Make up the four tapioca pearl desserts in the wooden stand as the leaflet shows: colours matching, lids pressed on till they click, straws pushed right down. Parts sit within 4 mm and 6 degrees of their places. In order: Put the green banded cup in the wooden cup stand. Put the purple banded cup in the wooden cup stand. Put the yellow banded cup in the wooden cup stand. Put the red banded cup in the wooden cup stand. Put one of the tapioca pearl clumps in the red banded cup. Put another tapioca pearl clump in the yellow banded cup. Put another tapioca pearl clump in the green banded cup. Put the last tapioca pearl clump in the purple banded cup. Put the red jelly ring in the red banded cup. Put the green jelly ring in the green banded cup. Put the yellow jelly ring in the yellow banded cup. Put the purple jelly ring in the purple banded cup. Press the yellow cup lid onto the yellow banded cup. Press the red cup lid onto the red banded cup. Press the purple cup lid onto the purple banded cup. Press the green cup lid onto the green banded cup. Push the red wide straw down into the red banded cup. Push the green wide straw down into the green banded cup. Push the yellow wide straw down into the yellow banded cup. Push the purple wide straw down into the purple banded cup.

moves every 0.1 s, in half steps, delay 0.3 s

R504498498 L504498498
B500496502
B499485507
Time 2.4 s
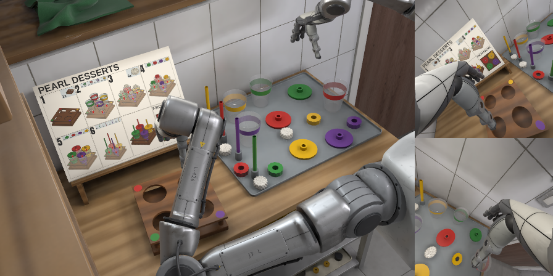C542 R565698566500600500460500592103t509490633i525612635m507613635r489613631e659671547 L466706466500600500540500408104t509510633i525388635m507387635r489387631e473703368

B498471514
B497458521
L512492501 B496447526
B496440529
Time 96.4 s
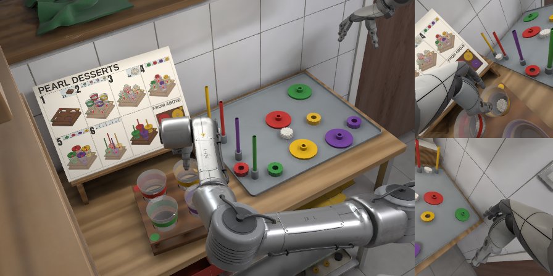C542 R616715596500600500420500560103t509490633i525612635m506613635r489613631e713697561 L467735485500600500514500401024t514478634i516421635m507453580r489457571e501682378

L533480546499474502500t499507500i500493500
L541474562498466503500
L543472569498462503500e486496567
L543472569498462503500
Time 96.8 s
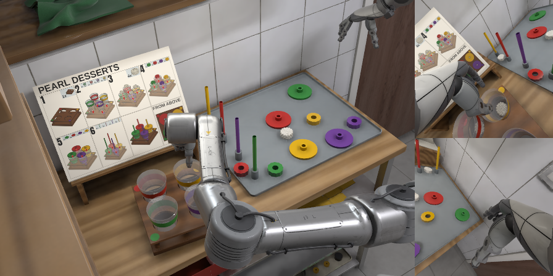C542 R616715596500600500420500560103t509490633i525612635m506613635r489613631e713697561 L472733492499600499529499404035t513484634i516414635m507453580r489457571e500682381

L545472568498462503500
L543472566496460505500
L542472568496460505500
L540472571498460503500
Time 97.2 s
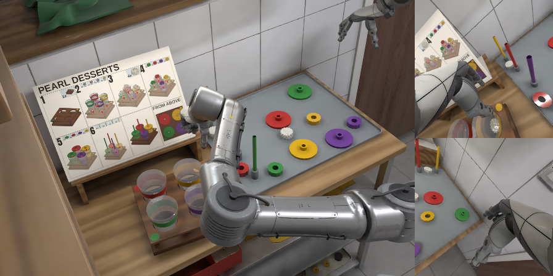C542 R616715596500600500420500560103t509490633i525612635m506613635r489613631e713697561 L479728505498600497551498414036t513485634i516413635m507453580r489457571e497681395

L534470572498462503500e511484610
L528468573496462505500
L517466572496462505500
L504470572496462502500
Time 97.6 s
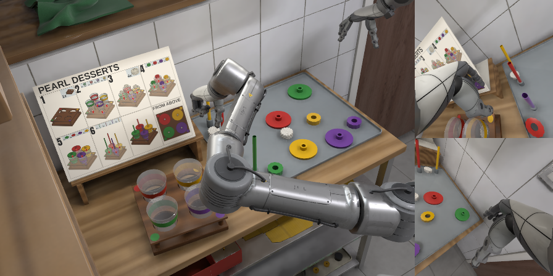C542 R616715596500600500420500560103t509490633i525612635m506613635r489613631e713697561 L487722520498600494574497432036t513485634i516413635m507453580r489457571e498679416

L496476566498464503500
L493488560498468503500
L492502551498470503500
L490516547498472503500
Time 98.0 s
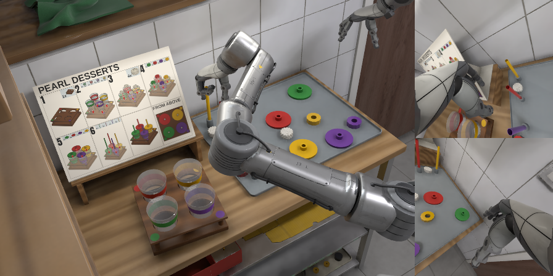C542 R616715596500600500420500560103t509490633i525612635m506613635r489613631e713697561 L489716537498600490591498458036t513485634i516413635m507453580r489457571e505676439

L491536543499474504500
L492556541499474504500e537530572
L492578534499474502500
L493594530499474502500
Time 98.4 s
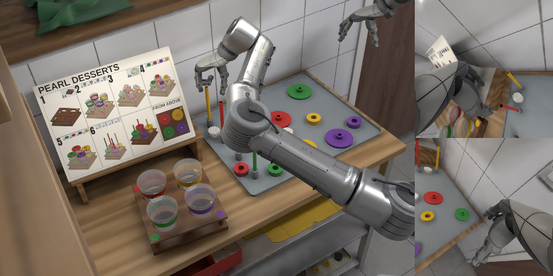C542 R616715596500600500420500560103t509490633i525612635m506613635r489613631e713697561 L487719546499599488597498475036t513485634i516413635m507453580r489457571e513678455

L495610521499476502500
L496614512500478503500
L496616505500480503500e523568537
L499610502499484502500e525564531
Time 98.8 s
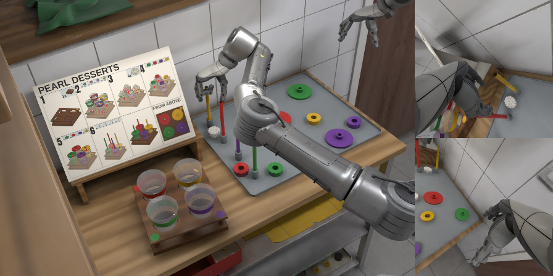C542 R616715596500600500420500560103t509490633i525612635m506613635r489613631e713697561 L486741554500599487600499496036t513485634i516413635m507453580r489457571e519689468

L501576498499490502500
L501540496
hold
L499502494
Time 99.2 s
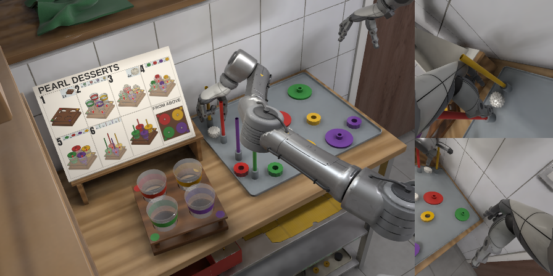C542 R616715596500600500420500560103t509490633i525612635m506613635r489613631e713697561 L486760555501599486600500506036t513485634i516413635m507453580r489457571e523701473

hold
hold
hold
hold
hold
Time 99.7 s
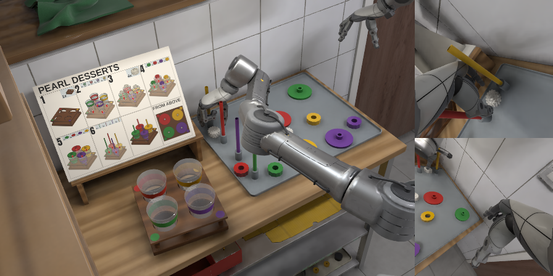C542 R616715596500600500420500560103t509490633i525612635m506613635r489613631e713697561 L486762555501599486600500506036t513485634i516413635m507453580r489457571e522702473

L499498494
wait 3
L498516496
L498534496
L498534496
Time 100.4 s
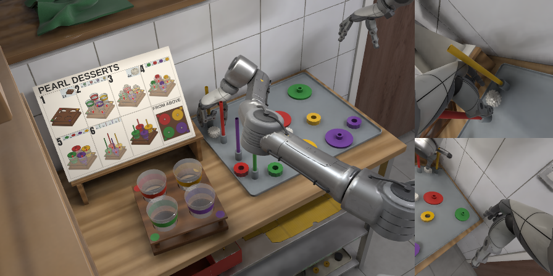C542 R616715596500600500420500560103t509490633i525612635m506613635r489613631e713697561 L486762554501599486600500506036t513485634i516413635m507453580r489457571e522702473

L500520497
L501510496
L501504496
hold
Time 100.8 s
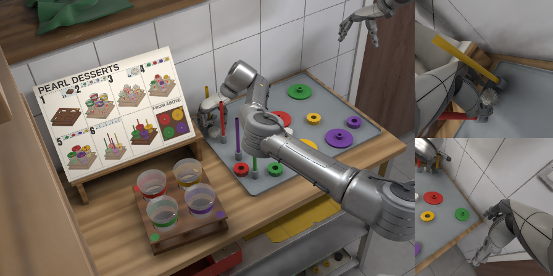C542 R616715596500600500420500560103t509490633i525612635m506613635r489613631e713697561 L485767554501599486600500507036t513485634i516413635m507453580r489457571e523706473

hold
hold
Lt501494500i500504500
Lt501493500i500505500
Li500505500
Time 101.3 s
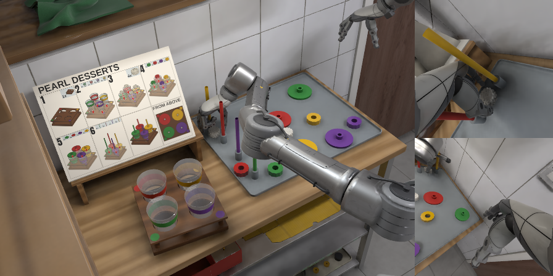C542 R616715596500600500420500560103t509490633i525612635m506613635r489613631e713697561 L485769554501599486600500506036t513485634i516413635m507453580r489457571e522706473

Li500505500
Lt501498500i500505500
Lt500501500i500499500
Lt500497499i500503499m500500499r500500499
